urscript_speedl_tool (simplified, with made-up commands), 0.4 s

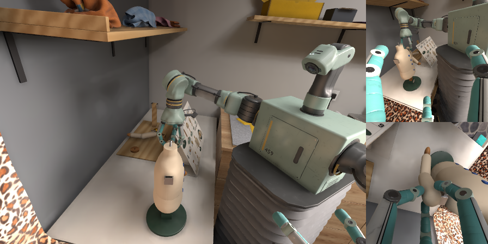R -13 429 633, 0 99 -13, -22 -12 -97, 29, tips 0 -14 146, 24 10 149, -26 10 148. L 247 326 209, -21 7 98, 90 -37 22, 142, tips 0 82 147, 71 -41 147, -71 -41 147. Base. Camera 731, 4 47 88, 100 -8 0

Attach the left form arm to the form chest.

right: speedl(in_tool([-0.023, -0.042, -0.067, 0.04, 0.11, 0.02]), a=5)
right: rq_move(180)
right: set_thumb([0.000, -0.031, 0.001])
right: set_index([0.025, 0.015, 0.000])
right: set_middle([-0.026, 0.015, 0.001])
left: speedl(in_tool([0.000, 0.001, -0.001, 0.00, 0.00, 0.00]), a=5)
left: rq_move(0)
left: set_thumb([0.000, 0.000, 0.000])
left: set_index([0.000, 0.000, 0.000])
left: set_middle([0.000, 0.000, 0.000])
set_base([0.000, 0.000, 0.000])
